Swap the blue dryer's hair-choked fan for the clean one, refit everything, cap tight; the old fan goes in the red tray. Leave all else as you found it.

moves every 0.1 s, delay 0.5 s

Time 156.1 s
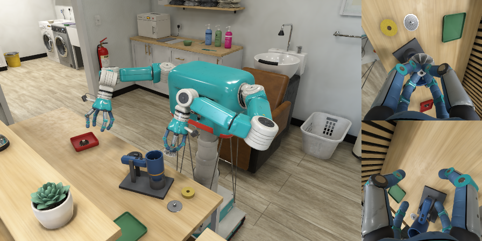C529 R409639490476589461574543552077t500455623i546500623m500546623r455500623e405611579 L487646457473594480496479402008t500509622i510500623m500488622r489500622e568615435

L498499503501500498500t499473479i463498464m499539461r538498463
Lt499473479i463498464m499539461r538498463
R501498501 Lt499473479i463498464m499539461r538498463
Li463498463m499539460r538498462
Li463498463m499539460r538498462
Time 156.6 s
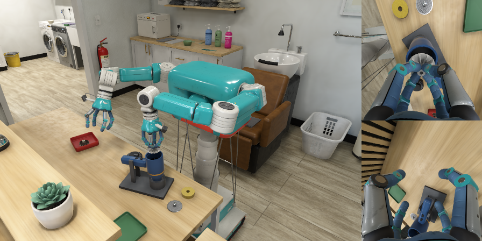C529 R409638490476589461574543552077t500455623i546500623m500546623r455500623e405611579 L470648466505600494493495400008t500509622i510500622m500488622r489500622e536606450

L501502500t499473479i463498464m499539461r538498463
L501510499i463498463m499539461r538498462
L501516498i463498463m499539461r538498462
L502518498t499473479i463498464m499539461r538498463
L502516499t499473479i463498464m499539461r538498463
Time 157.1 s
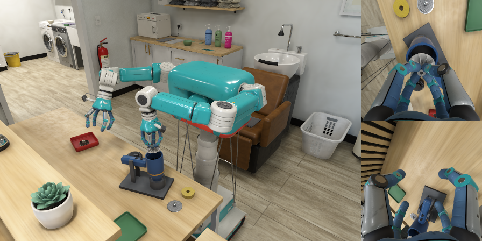C529 R409639490476589461574543552077t500455623i546500623m500546623r455500623e405611579 L470649467504600495493495400008t500509622i510500622m500488622r489500622e536606450

L501512500t499473479i463498464m499539461r538498463
R501498500 L501508500t499473479i463498464m499539461r538498463
L501507500t499473479i463498464m499539461r538498463
L502507500t499473479i463498464m499539461r538498463
R501499500 L502506500t499473479i463498464m499539461r538498463
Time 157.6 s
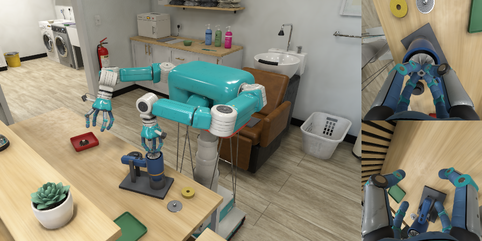C529 R409639490476589461574543552077t500455623i546500623m500546623r455500623e405611579 L470657465504600494493495400008t500509622i510500623m500488622r489500622e537611448

L501504500i463498463m498539461r538498462
L501503500t499473479i463498464m498538462r538498463
Li463498463m498538462r538498462
Lt499473479i463498464m498538463r538498463
Lt499473479i463498464m498538463r538498463
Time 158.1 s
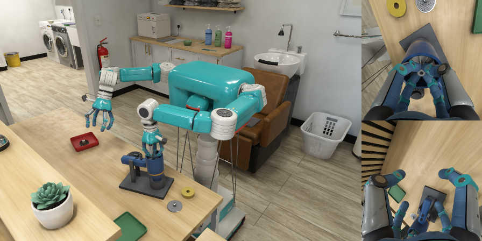C529 R409639490476589461574543552077t500455623i546500623m500546623r455500623e405611579 L471662465504600495493495400008t500509622i510500622m500488622r489500622e538613448

Lt500484490i475498483m499525483r525498483
Lt500498499i497500499m500503499r503500499
Lt500501500i501500500m500499500r499500500
Lt500502500i502500500m500498500r498500500
Lt500503499i503500499m500497499r497500499
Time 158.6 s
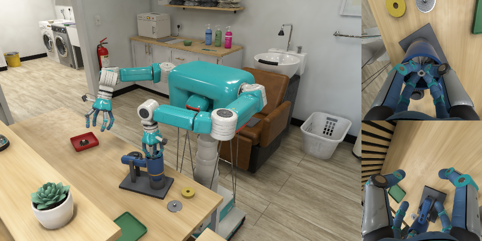C529 R409639490476589461574543551077t500455623i546500623m500546623r455500623e405611579 L471662465504600494493495400008t500509622i510500622m500488622r489500622e538613448

Lt500506500i506500500m500495500r496500500
Lt500506500i506500500m500494501r494500500
Li507500501m500492502r493500501
L501499501i508500502m500491502r491500502
L500495501i509500502m500491502r490500503
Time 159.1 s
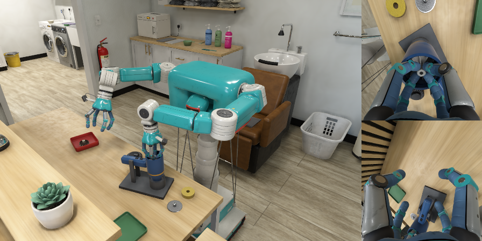C529 R409639490476589461574543551077t500455623i546500623m500546623r455500623e405611579 L471662465504600494493495400013t500513623i513500623m500486622r486500622e538613448

L499492502i509500502m500491502r490500503
L499490502i506500502
L500491501i500500501m500500501r499500500
R501498501 Li497500500m500505500r504500500
Lm500506499
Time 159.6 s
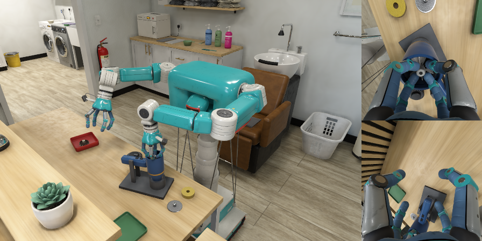C529 R409639490476589461574543551077t500455623i546500623m500546623r455500623e405611579 L471661465504600495493495400025t500518623i517500622m500480622r483500622e537613448

Li497500499m500505499
hold
Lt500496501i494500500m500505500r506500500
Lt500496500i495500500m500505500
Lt500495500i495500500m500505500r506500499
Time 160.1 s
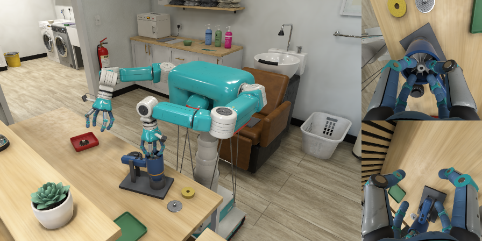C529 R409639490476589461574543551077t500455623i546500623m500546623r455500623e405611579 L470659465504600494493495400026t500519623i520500624m500479624r480500624e537612448

Lt500494500i494500500m500505500r507500500
Lt500495500i495500500m500505500r506500500
Lt500495500i494500500m500505500r506500500
Lt500494500i494500500m500506500r507500500
Lt500495500i494500500m500506500r507500500
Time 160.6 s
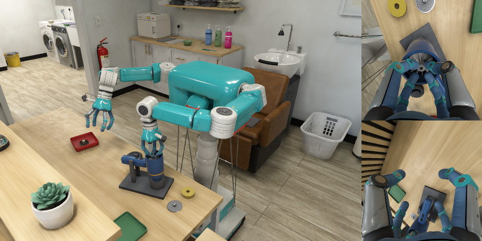C529 R409639490476589461574543551077t500455623i546500623m500546623r455500623e405611579 L470659465504600494493495400018t500515623i515500623m500484623r485500624e537612448

Lt500494499i494500499m500506499r506500499
Lt500497498i495500497m500504498r505500497
L501501501t500495497i492500496m500507496r508500495
L501506501i492500495
L501510500
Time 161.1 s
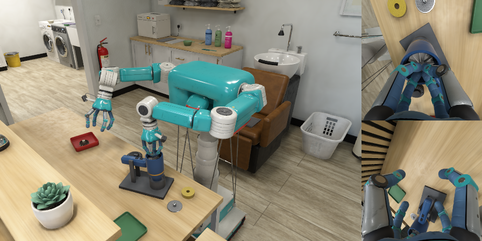C529 R409639490476589461574543551077t500455623i546500623m500546623r455500623e405611579 L470659465504600494493495400003t500508624i508500625m500491624r492500625e537612448

L501512500
L501513500
L501514500t500484490i476500484m500523484r525500483
L501513500t500472477i461500463m500537463r539500461
Lt500466466i455500445m500543446r544500443
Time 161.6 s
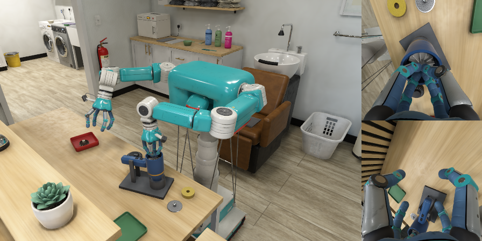C529 R409638490476589461574543551077t500455623i546500623m500546623r455500623e405611579 L470660465504600494493495400002t500507624i508500624m500492624r492500625e537612448

hold
hold
L501506500t500469469i457500450m500541451r543500449
L501500500t500482484i470500473m500529474r529500473
L500499501t500509501i495500494m500503494r503500494
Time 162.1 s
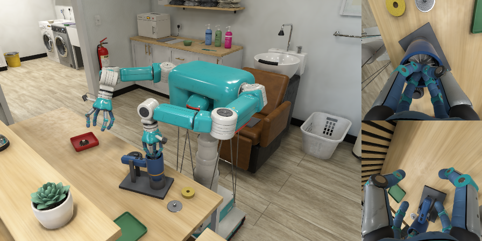C529 R409638491476589461574543551077t500455623i546500623m500546623r455500623e405611579 L470661465503600494493494400001t500506623i509500624m500492624r493500624e537613448

L501497501t500521507i509500499m500491500r490500499
L501487502i510500499m500491500r489500499
L500476502i508500501r492500501
L499474502m500495501
L500477501
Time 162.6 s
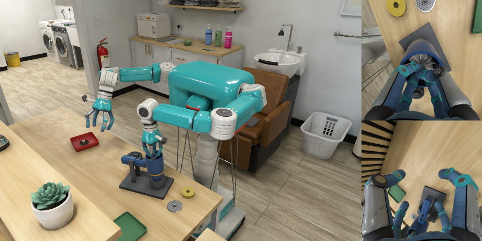C529 R409639490476589461574542552077t500455623i546500623m500546623r455500623e405611579 L470661465504600495493495400000t500498616i509500623m500492623r492500623e537613448

L500486501
hold
hold
hold
Lt500502500i502500500m500498500r498500500
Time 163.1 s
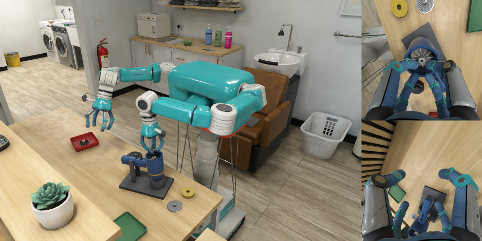C529 R409639490476589461574543551077t500455623i546500623m500546623r455500623e405611579 L470652466504600494493495400021t500517623i517500623m500483623r483500623e537609449

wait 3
L504499497499500503500
L509498490496500507500
L515498482494500512500
L520499476493500517500
L524503471492500518500
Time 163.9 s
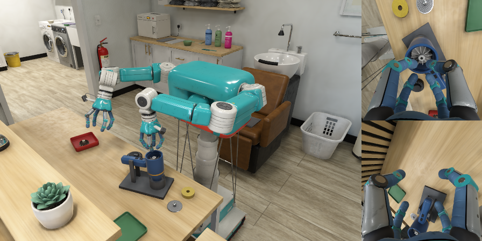C529 R409639490476589461574543551077t500455623i546500623m500546623r455500623e405611579 L470650466504600495493495400025t500519623i519500623m500481623r481500623e536607449

L526509467493501517500
L525520468496501511500
L521531472501500502500
L516539478505500494500
L512544482508500488500
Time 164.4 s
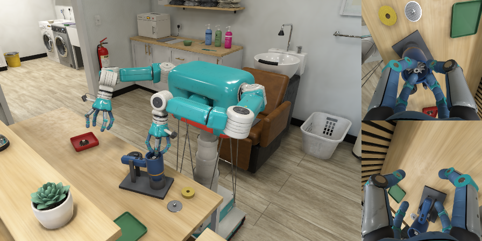C529 R409639490476589461574543552077t500455623i546500623m500546623r455500623e405611579 L478651455481597483496481402025t500520623i519500623m500481623r480500623e555608439

L510544485509500486500
L509543487509500486500
L507537490508500488500
L505526493505500491500
L504514496503500494500
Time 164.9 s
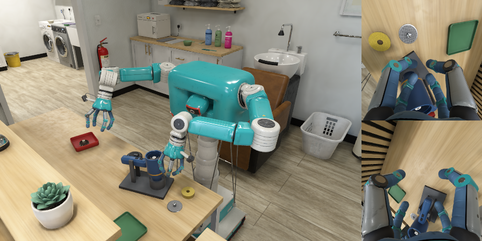C529 R409639490476589461574543551077t500455623i546500623m500546623r455500623e405611579 L488667442478596485495483402026t500520623i519500623m500481623r480500623e571616435

L502505499
hold
hold
hold
L500503500
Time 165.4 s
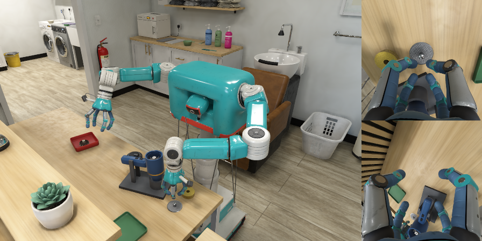C529 R409639490476589461574543551077t500455623i546500623m500546623r455500623e405611579 L493687436500600500493500400026t500520623i519500623m500481623r480500623e565626436

L500510500
L500516501
L499518501
L500517500
L500515501
L500512501500500501500
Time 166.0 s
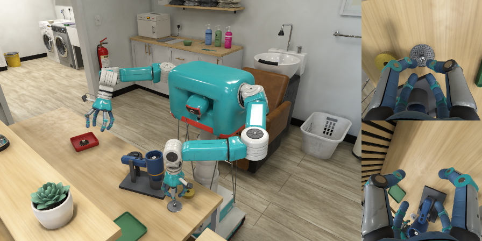C529 R409639490476589461574543551077t500455623i546500623m500546623r455500623e405611579 L493689435500600500493500400026t500520623i519500623m500481623r480500623e564628437

L501508500
L501503500
hold
hold
Lt500495500i496500500m500504500r504500500
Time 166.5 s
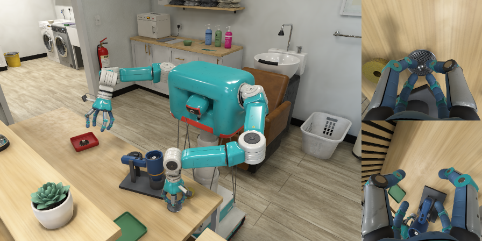C529 R409639490476589461574543551077t500455623i546500623m500546623r455500623e405611579 L492699436500600500493500400026t500520623i519500623m500481623r480500623e563633438

Li495500500m500505500r505500500
Lt500494500m500505500r505500500
Lt500494500i495500500m500505500r506500500
Lt500495500i495500500m500505500r506500500
Lt500494500i495500500m500505500r506500500
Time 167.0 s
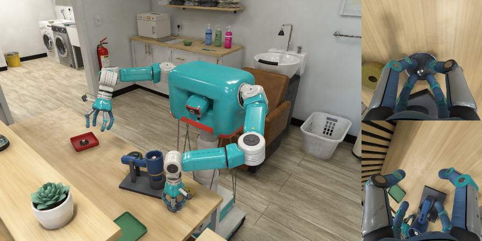C529 R409639490476589461574543551077t500455623i546500623m500546623r455500623e405611579 L493701435500600500493500400026t500520623i519500623m500481623r480500623e564633438

Lt500499500i494500500m500501500r506500500
Lt500496497i495500497m500506497r505500497
Lt500491494i488500492m500513492r512500492
Lt500486492i481500488m500520488r519500487
L500496501t500486492i480500488m500520488r520500487
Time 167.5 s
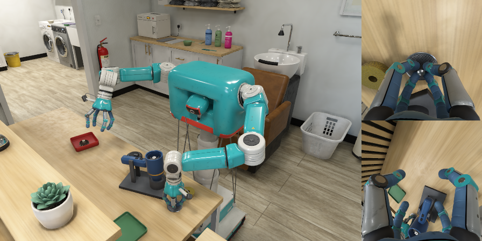C529 R409639490476589461574543551077t500455623i546500623m500546623r455500623e405611579 L493701435500600500493500400012t500512624i514500623m500486624r487500624e564633438

L501485501r519500488
L500470501499500501500
L499456503497500504500
L498447507494500508500
L496441509490500514500
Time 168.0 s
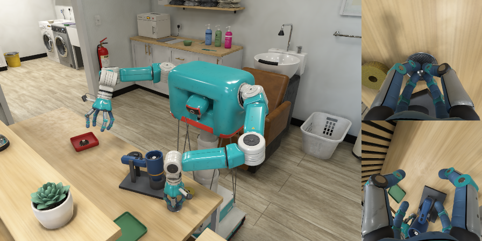C529 R409639490476589461574543551077t500455623i546500623m500546623r455500623e405611579 L493701435500600500493500400008t500510623i511500623m500488623r490500623e564633438

L494440513488500517500
L490442518490500515500
L485447524492500510500
L478460532498500499500e466478508
L472474538504500490500e448480515
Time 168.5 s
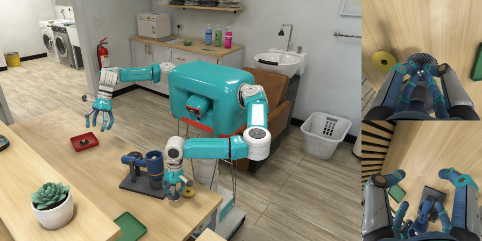C529 R409639490476589461574543551077t500455623i546500623m500546623r455500623e405611579 L491680437491599493494492401008t500510623i511500623m500488623r490500623e569622435

L470486539508499483500
L473494537510499480500
L480498530509500483500
L486499521506500489500
L493499511503500495500
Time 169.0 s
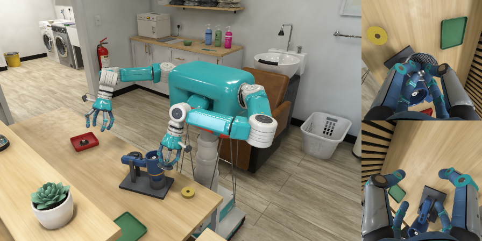C529 R409639490476589461574543551077t500455623i546500623m500546623r455500623e405611579 L483655448475594479496478403008t500510623i511500623m500488623r490500623e565611436

hold
hold
hold
hold
hold
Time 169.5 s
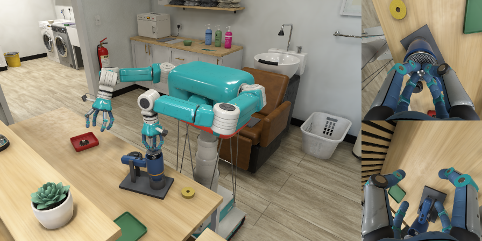C529 R409639490476589461574543551077t500455623i546500623m500546623r455500623e405611579 L470651466504600495493495400008t500510623i511500623m500488623r490500623e536607449

L501506500500500499500
L501512499
L500512499
L501509500
L502509501
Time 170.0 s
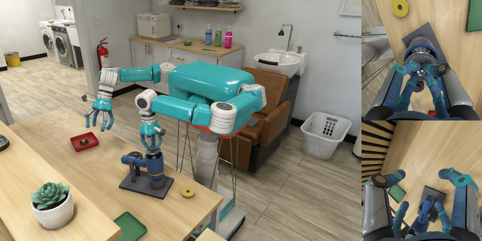C529 R409639490476589461574543551077t500455623i546500623m500546623r455500623e405611579 L470651466505600495493496400008t500510623i511500623m500488623r490500623e536607449

L501509500
L501505500
hold
hold
hold
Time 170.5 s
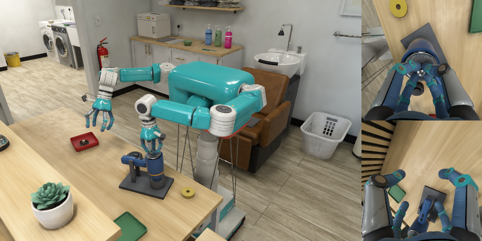C529 R409639490476589461574543551077t500455623i546500623m500546623r455500623e405611579 L470657465506600495493496400008t500510623i511500623m500488623r490500623e536611449

Lt500493497i490500495m500510495r510500495
Lt500501500i499500500m500501500r501500500
Lt500502500i501500500m500499500r499500500
Lt500503500i503500500m500497500r497500500
Lt500503499i503500499m500496499r496500499
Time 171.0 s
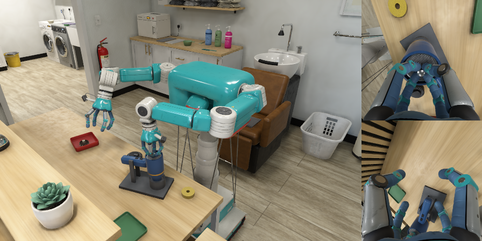C529 R409639490476589461574543551077t500455623i546500623m500546623r455500623e405611579 L470659465506600496493496400008t500510623i511500623m500488623r490500623e537611449

Lt500508500i508500500m500492500r491500500
Lt500511500i511500500m500489500r489500500
Lt500511500i511500500m500489500r489500500
Lt500508500i509500500m500491500r491500500
Lm500493501
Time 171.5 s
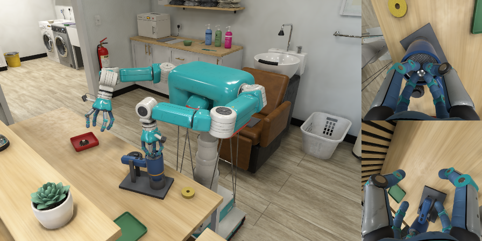C529 R409639490476589461574543551077t500455623i546500623m500546623r455500623e405611579 L470659465506600496493496400013t500512623i513500623m500486623r488500623e537611449

L501492501t500499500i499500500m500501500r502500500
L501480501500500501500t500491498i488500497m500511497r512500497
L511475497497500506500t500486495i480500493m500520493r519500493
L530480491494500513500t500487495i481500492m500519492r518500492
L544488485492500519500t500503502i504500502m500496502r496500502
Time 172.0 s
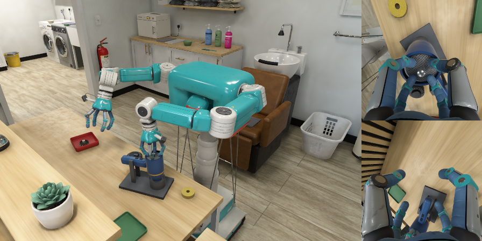C529 R409639490476589461574543551077t500455623i546500623m500546623r455500623e405611579 L470659465506600495493496400037t500525623i525500622m500475622r476500622e537611449

L549496483492500520500t500508505i512500506m500489506r488500506
L547509486494501515500t500509504m500488506
L542525488498501506500
L533538489503501498500
L523546492507500491500
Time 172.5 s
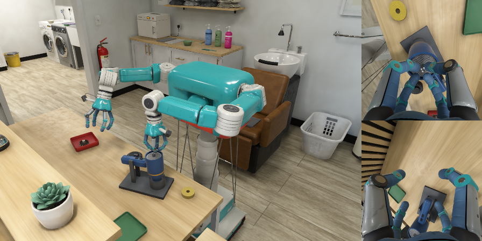C529 R409639490476589461574542551077t500455623i546500623m500546623r455500623e405611579 L478651462492599489494488401008t500512618i508500617m500491617r492500616e553607440

L516548494508500487500
L513549496508500486500
L511542497508500487500
L508530498506500490500
L505517499503500494500
